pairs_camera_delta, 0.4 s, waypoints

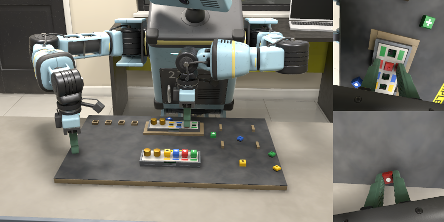R -274 109 1208, 1 90 43, 22 42 -88, 17. L 67 33 1316, 1 90 43, -8 43 -90, 30. Base. Camera 644, -1 -90 -43

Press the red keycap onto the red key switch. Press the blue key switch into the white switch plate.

R: position x=+0 y=+0 z=+0 rotation rx=+0.1 ry=+0.0 rz=+0.0 grip=-8 | L: position x=+25 y=-22 z=-25 rotation rx=+0.0 ry=+4.3 rz=+2.1 | base forward=+0 left=+0 turn_left=+0.0
